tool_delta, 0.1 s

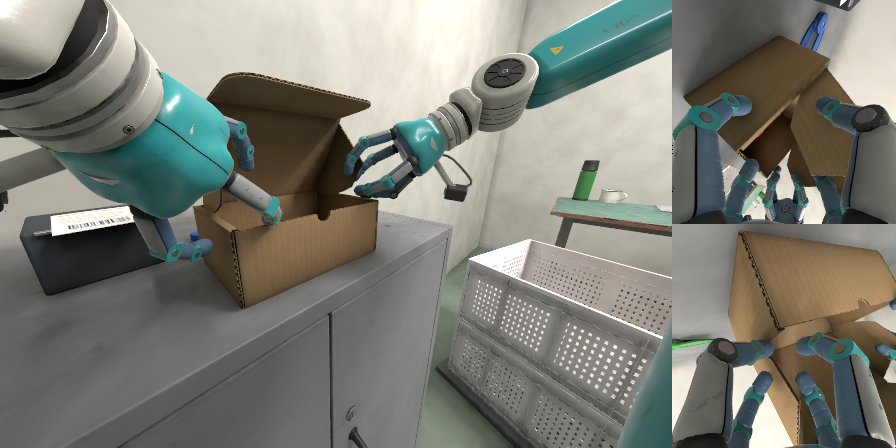R 37 41 355, -84 54 10, -54 -79 -28, 34, tips 0 -22 122, 24 0 123, 0 25 123, -25 0 123. L -111 45 220, -3 54 84, -94 -29 15, 78, tips 0 46 123, 46 0 123, 0 -46 123, -45 0 123. Base. Head -40 17. Camera 1052, 0 30 95, 100 0 0

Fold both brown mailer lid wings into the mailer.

R499501501500501500512t500487504i500500500m500500500r500500500 L498503498501500500501t500500500i500500500m500499500r500500500 B500500500
